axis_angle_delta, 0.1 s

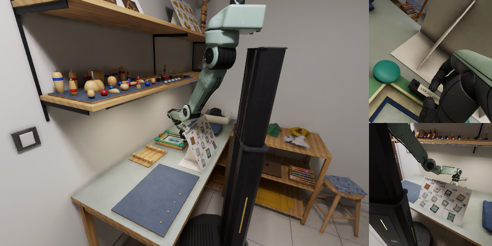R 234 -461 52, 0 -1 -100, -95 32 0, 5, tips 23 38 129, 25 70 130, 8 54 75, -14 52 68. Base. Camera 196 845 741, 4 -93 -38, -100 -6 3

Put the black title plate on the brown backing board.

position: -0.1 0.0 -0.2; rotation: -0.38 -0.23 0.90 0.2; gripper: 0.0; thumb: 0.1 0.5 -0.2; index: 0.1 -0.5 -0.2; middle: 0.0 -0.1 0.1; ring: 0.0 0.0 0.0
base: 0.0 0.0 0.0
